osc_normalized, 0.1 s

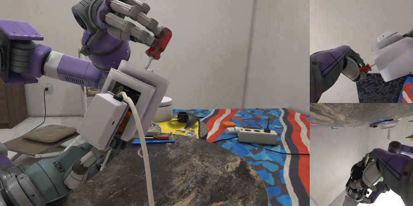R 701 107 237, 55 46 69, -40 88 -26, 75, tips 23 4 124, 21 95 126, 4 95 125, -12 94 122. L 728 170 394, 86 28 -43, -44 84 -33, 18, tips 14 -30 124, 23 -63 126, 6 -63 125, -10 -43 55. Camera 960 -124 375, -60 77 -23, 79 62 2

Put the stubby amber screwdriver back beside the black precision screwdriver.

[0.000, 0.000, 0.000, 0.000, 0.000, 0.000, -0.26, 0.000, 0.000, 0.000, 0.000, 0.000, 0.000, 0.000, 0.000, 0.000, 0.000, 0.000, 0.000, 0.002, 0.003, -0.006, -0.043, -0.057, -0.160, 0.93, 0.000, 0.000, 0.000, 0.000, 0.000, 0.000, 0.000, 0.000, 0.000, 0.000, 0.000, 0.000]
